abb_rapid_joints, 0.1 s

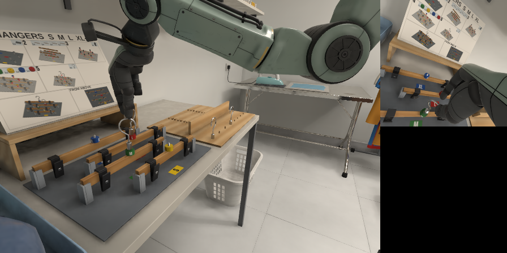R joints -35 28 83 -30 -88 51, 658 293 194, 0 0 -100, 93 -36 0, 6, tips 20 38 149, 21 74 150, 8 52 89, -13 48 80. Torso joints 744. Base. Camera 219 607 346, 56 -75 -36, -80 -60 2
MoveAbsJ [-34.8,28.1,82.8,-29.7,-88.4,50.5], vmax, fine, tool0;
g_MoveTo 5.6;
Set_thumb [19.6,38.4,149.1];
Set_index [21.2,73.8,149.8];
Set_middle [8.2,52.4,89.1];
Set_ring [-13.4,48.4,79.6];
Set_torso [744.1];
Set_base [0.0,0.0,0.0];

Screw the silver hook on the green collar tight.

MoveAbsJ [-31.5,24.7,88.4,-20.0,-81.7,32.1], vmax, fine, tool0;
g_MoveTo 6.0;
Set_thumb [19.8,38.4,149.1];
Set_index [21.1,73.8,149.7];
Set_middle [8.1,52.5,88.7];
Set_ring [-13.3,48.3,79.5];
